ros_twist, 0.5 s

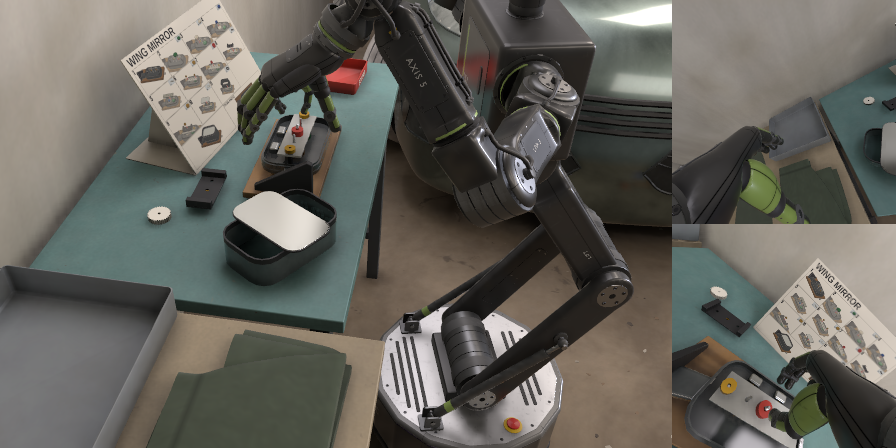R 447 -216 954, 0 0 -100, 97 -25 0, 35, tips 15 22 124, 24 71 125, 6 72 125, -10 40 66, -22 39 60. L 458 382 1273, 0 0 -100, -100 0 0, 96, tips 15 12 123, 21 -106 124, 4 -106 125, -13 -107 122, -28 -104 102. Base. Camera 467 1227 1791, -7 -77 -63, -100 8 1

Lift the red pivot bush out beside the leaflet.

right_twist: {linear: {x: -0.015, y: -0.010, z: -0.041}, angular: {x: 0.00, y: 0.00, z: 0.00}}
right_gripper: {position: 0.035}
right_thumb: {thumb_x: 0.000, thumb_y: 0.000, thumb_z: 0.000}
right_index: {index_x: 0.000, index_y: 0.000, index_z: 0.000}
right_middle: {middle_x: 0.000, middle_y: 0.000, middle_z: 0.000}
right_ring: {ring_x: 0.000, ring_y: 0.000, ring_z: 0.000}
right_little: {little_x: 0.000, little_y: 0.000, little_z: 0.000}
left_twist: {linear: {x: 0.001, y: 0.000, z: 0.000}, angular: {x: 0.00, y: 0.00, z: 0.00}}
left_gripper: {position: 0.096}
left_thumb: {thumb_x: 0.000, thumb_y: 0.000, thumb_z: 0.000}
left_index: {index_x: 0.000, index_y: 0.000, index_z: 0.000}
left_middle: {middle_x: 0.000, middle_y: 0.000, middle_z: 0.000}
left_ring: {ring_x: 0.000, ring_y: 0.000, ring_z: 0.000}
left_little: {little_x: 0.000, little_y: 0.000, little_z: 0.000}
cmd_vel: {linear: {x: 0.000, y: 0.000}, angular: {z: 0.000}}
